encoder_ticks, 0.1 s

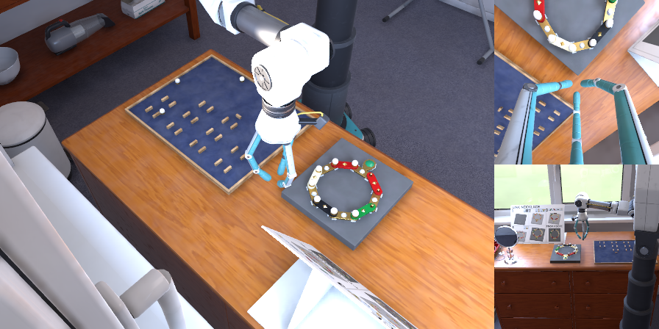R joints 12 37 -11 94 39 -98 68, 483 -452 71, 1 0 -100, 54 -84 0, 20, tips 0 -17 199, 14 8 199, -14 8 200. Torso joints 548. Base. Camera 998 -736 837, -58 24 -78, 42 91 -3
2180,2473,1926,3115,2487,937,2827,20,0,-17,199,14,8,199,-14,8,200,548,0,0,2048

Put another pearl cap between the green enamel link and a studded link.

2056,2530,1994,3202,2525,956,2756,21,0,-17,199,15,8,199,-15,8,200,548,0,0,2048
